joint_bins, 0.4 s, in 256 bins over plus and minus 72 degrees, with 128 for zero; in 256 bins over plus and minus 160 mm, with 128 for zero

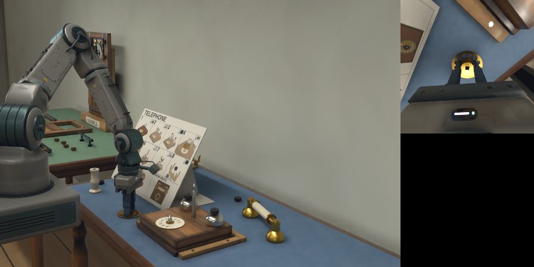R joints -48 55 -43 133 88 34 162, 405 59 17, 0 0 -100, -77 -64 1, 29. Torso joints 566. Base. Camera -276 -1235 606, 58 78 -23, 81 -59 2

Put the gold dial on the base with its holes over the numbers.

127 118 121 131 112 129 115 0 128 128 128 128
